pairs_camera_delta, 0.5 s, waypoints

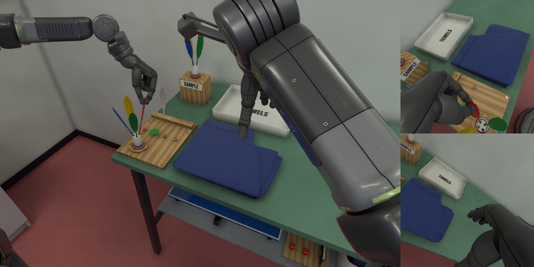R 105 -34 467, 1 77 64, 54 -54 64, 96, tips 15 -12 123, 21 106 124, 4 106 125, -13 107 122, -28 104 102. L -173 -103 775, -8 96 28, -88 7 -48, 0, tips 15 -42 124, 16 -54 125, 6 -44 66, -10 -41 59, -22 -41 54. Base. Camera 608, -1 -76 -64

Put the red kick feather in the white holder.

R: position x=+0 y=+0 z=+0 | L: position x=-2 y=+8 z=+5 thumb thumb_x=+0 thumb_y=-6 thumb_z=-2 index index_x=+0 index_y=+5 index_z=-2 middle middle_x=+0 middle_y=+0 middle_z=+1 ring ring_x=+0 ring_y=+0 ring_z=+1 little little_x=+0 little_y=+0 little_z=+1 | base forward=+0 left=+1 turn_left=-0.1
